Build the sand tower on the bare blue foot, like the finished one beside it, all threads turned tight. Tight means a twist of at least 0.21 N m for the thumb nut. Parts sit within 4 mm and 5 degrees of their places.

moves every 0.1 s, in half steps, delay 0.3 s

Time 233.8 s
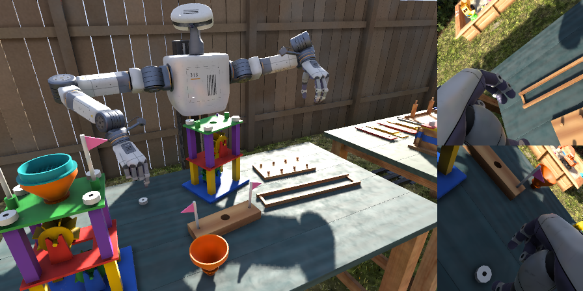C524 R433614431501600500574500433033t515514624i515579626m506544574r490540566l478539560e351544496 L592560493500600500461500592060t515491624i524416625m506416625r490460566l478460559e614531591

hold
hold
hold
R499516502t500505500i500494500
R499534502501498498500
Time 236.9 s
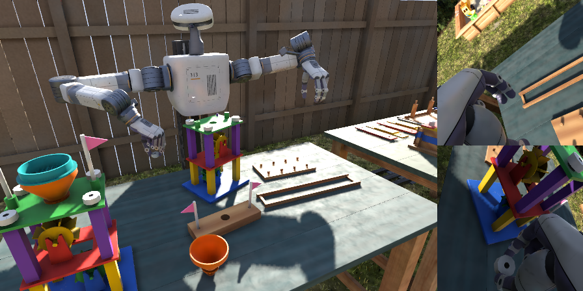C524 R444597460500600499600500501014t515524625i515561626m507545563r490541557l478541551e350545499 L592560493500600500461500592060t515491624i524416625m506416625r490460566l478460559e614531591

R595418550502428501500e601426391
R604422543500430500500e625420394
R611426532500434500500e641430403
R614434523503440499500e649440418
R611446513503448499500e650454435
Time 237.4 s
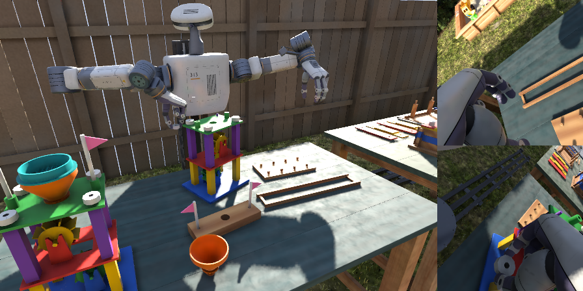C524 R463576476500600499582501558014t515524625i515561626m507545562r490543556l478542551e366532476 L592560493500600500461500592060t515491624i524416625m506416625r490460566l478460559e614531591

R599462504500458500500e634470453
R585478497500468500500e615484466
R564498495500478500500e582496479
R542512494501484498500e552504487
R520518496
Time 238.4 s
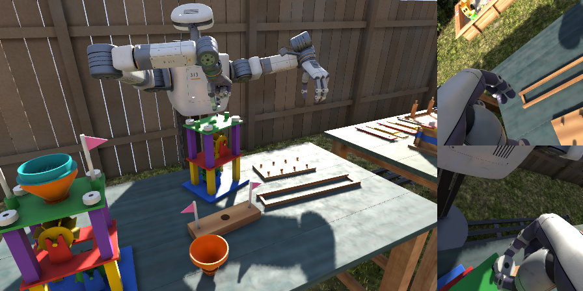C524 R499562480500600500533500594014t515524625i515561626m507545562r490543556l478542551e414518454 L592560493500600500461500592060t515491624i524416625m506416625r490460566l478460559e614531591

R501500504
R500502506
R500504506
R501510503
R500512500
R500514500
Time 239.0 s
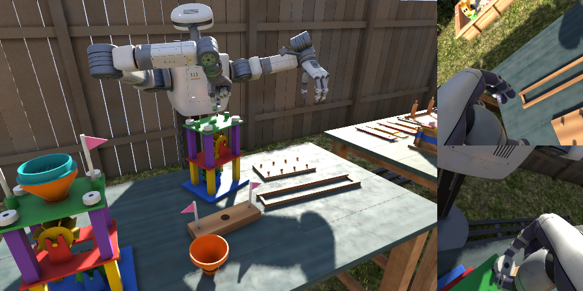C524 R499562480500600500533500594014t515524625i515561626m507545562r490543556l478542551e414518454 L592560493500600500461500592060t515491624i524416625m506416625r490460566l478460559e614531591

R500512500
R500512500
R500512500
R500512500
R500508500
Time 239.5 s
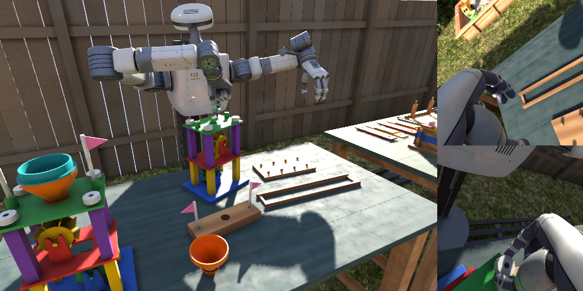C524 R499565481500600500533500594014t515524625i515561626m507545562r490543556l478542551e414520454 L592560493500600500461500592060t515491624i524416625m506416625r490460566l478460559e614531591

hold
hold
hold
R500500500500550500500e456482514
R500500500500598500500
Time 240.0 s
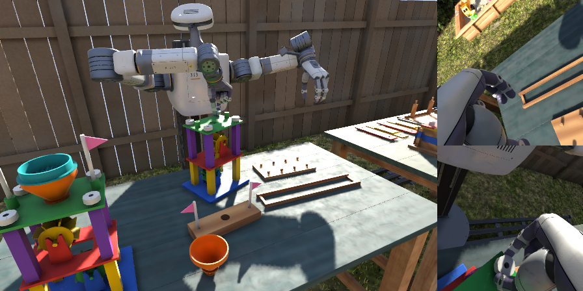C524 R499567481500600500533500594014t515524625i515561626m507545562r490543556l478542551e414521454 L592560493500600500461500592060t515491624i524416625m506416625r490460566l478460559e614531591

R498498499498622499500e407450543
R497498501499618497500e421436551
R500498500501606498500
R502500501501594498500e470416556
R500500500501586498500
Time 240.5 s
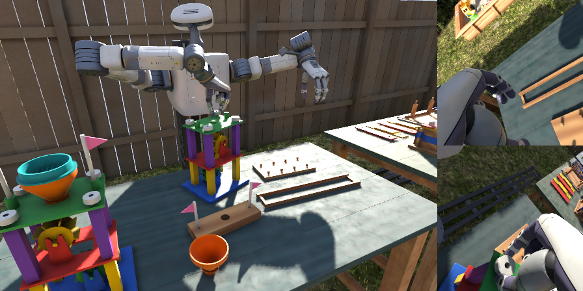C524 R499567480499600499580501559014t514524625i515561626m507545562r490543556l478542551e403516458 L592560493500600500461500592060t515491624i524416625m506416625r490460566l478460559e614531591

R499500502498582499500
R499500504500582500500e530394572
R499500502500580500500e541414559
R499500502500582500500t504517496i502486496e541456523
R500500500500592500500e552490487
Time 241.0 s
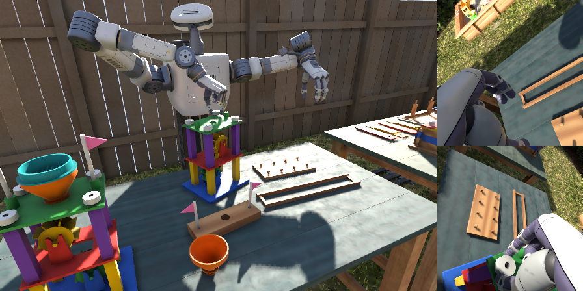C524 R500567480500600500599500487014t514524625i515561626m507545562r490543556l478542551e397496471 L592560493500600500461500592060t515491624i524416625m506416625r490460566l478460559e614531591

R500500500498602499500e575494479
R500500500498612499500
R501500503499622502500e632442539
R503500503499628502500
R501500503499632502500t504515496i503484495e635476531
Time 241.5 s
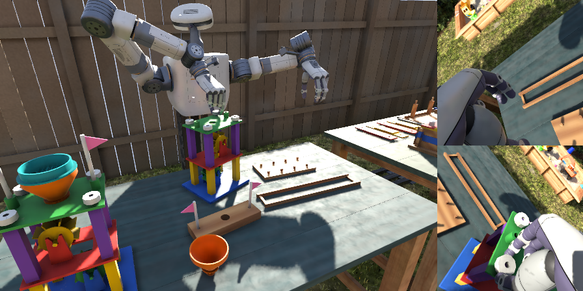C524 R499567480500600500563500423014t515525624i515563626m507545562r490543556l478542551e408485476 L592560493500600500461500592060t515491624i524416625m506416625r490460566l478460559e614531591

R501500503499598502500
R499500502499550502500
hold
R497500503500502500500
hold
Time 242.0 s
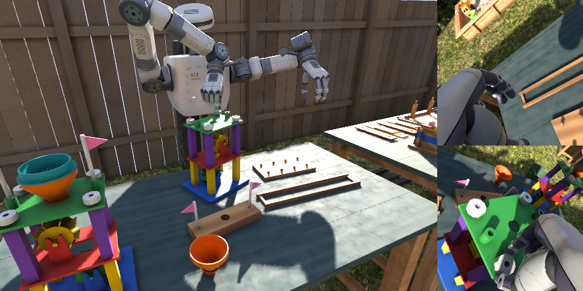C524 R500567480500600500475500403013t516526624i516563626m507545562r490543556l478542551e437477483 L593561493500600500461500592060t515491624i524416625m506416625r490460566l478460559e614531591

hold
R503500499500496500500t501510498i501489497
R501500498500486500500t500502500i500497500
R499502496502448501500t500498500i500502500
R499502497502408501500t500497500i500503500
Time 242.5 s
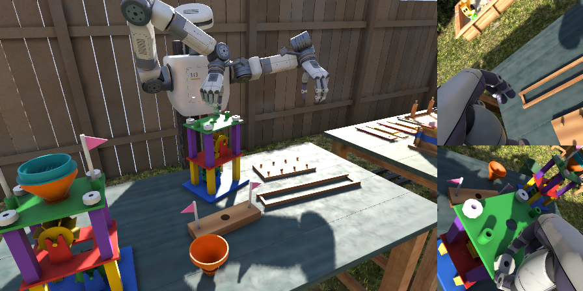C524 R499567480500600500473500404013t517526624i516563626m507545562r490543556l478542551e439477483 L592560493500600500461500592060t515491624i524416625m506416625r490460566l478460559e614531591

R499502497500382500500t499494500i500508499m500500501r500499501l500500501
R498500499501378498500t499492500i500511499m500499505r500498504e369560451
R498498499500382500500t499496500i500508499m500499506l501498505
R500498500500388500500t499501499i500502499m499500506r500499507l501499503e383576466
R500500500501398498500t499503500m499500506r500499505l501498505
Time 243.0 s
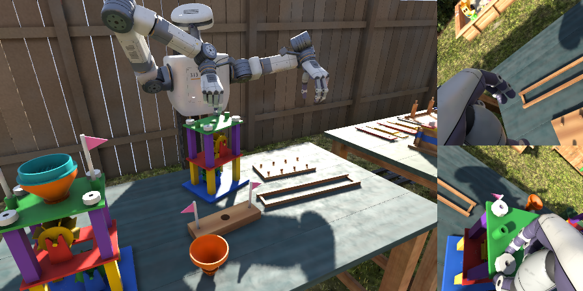C524 R499567480500600500534500406021t516521625i516570626m507545563r490542556l478542552e424482476 L592560493500600500461500592060t515491624i524416625m506416625r490460566l478460559e614531591

R501500498501406498500i499498500m500499505r500500504l500499504
R501500498501410498500m500499504r500500502l500499504
R501500498500410500500m500500502r500500502e469584465
R502500501500408500500i500499500m500500501e488608452
R501500498500406500500
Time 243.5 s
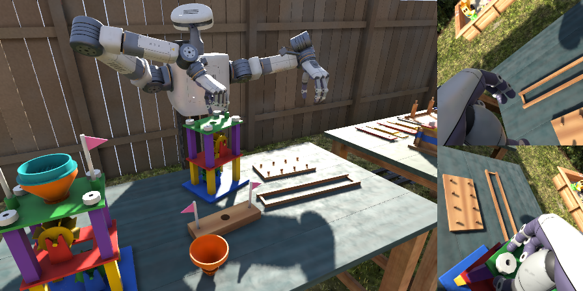C524 R499567480500600500594500467023t515520625i515574625m506544573r490541564l478539558e399499468 L592560493500600500461500592060t515491624i524416625m506416625r490460566l478460559e614532591

R499502497500400500500
R501500498498394499500
R501500503500388500500
R501500503500380500500
R500502500500376500500e603532471
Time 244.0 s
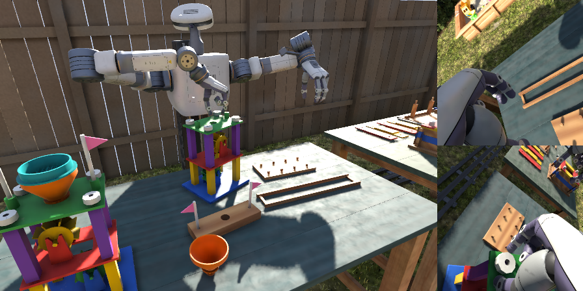C524 R499567479499600500590500544023t515520625i515573625m506543574r490540566l478539560e397521458 L592560493500600500461500592060t515491624i524416625m506416625r490460566l478460559e614531591

R500502500500374500500
R502500501500376500500e619508489
R502500501500376500500
R502500501497374501500e607484506
R500502500497380501500e589446517
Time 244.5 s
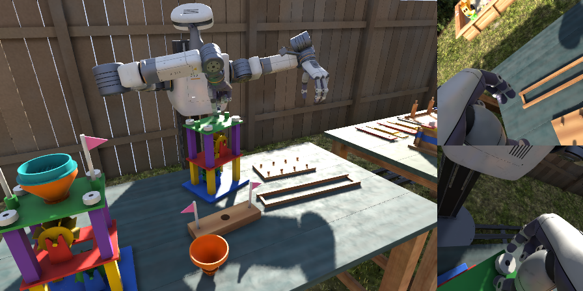C524 R499567480500600500511500599023t515520625i515573625m506543574r490540566l478539560e418531451 L592560493500600500461500592060t515491624i524416625m506416625r490460566l478460559e614531591

R500500500497418501500
R498498499497462501500e522464511
R499500497
hold
hold
